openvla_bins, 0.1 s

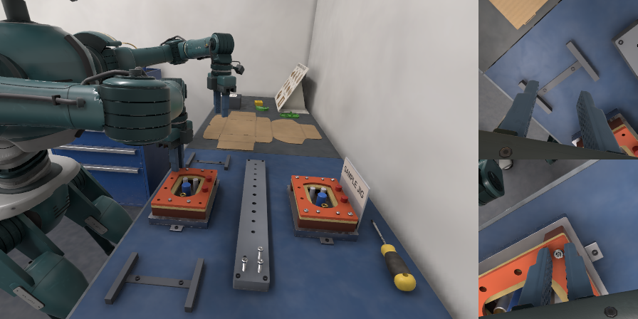R -176 17 715, -4 90 43, 35 -39 85, 15. L -62 -163 855, -4 90 43, 54 39 -75, 42. Base. Camera 1202, 4 -90 -43

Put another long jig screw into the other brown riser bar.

131 124 122 128 125 126 34 128 128 128 128 128 128 97 128 128 128
